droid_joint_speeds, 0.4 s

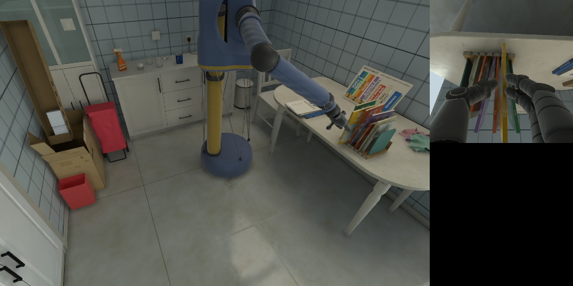R joints 51 91 -84 104 -12 8 -14, 687 -634 933, 66 35 -67, -44 90 4, 13, tips 0 -18 176, 15 17 178, -15 18 178. Torso joints 818. Base. Camera -91 -1807 1754, -2 77 -64, 100 3 1

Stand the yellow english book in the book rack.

[-0.33, -0.28, -0.34, -0.30, 1.10, 0.04, -0.09, 1.00, 0.000, 0.012, 0.000, 0.000, -0.014, 0.000, 0.000, -0.012, 0.000, -0.002, 0.000, 0.000, -0.002]
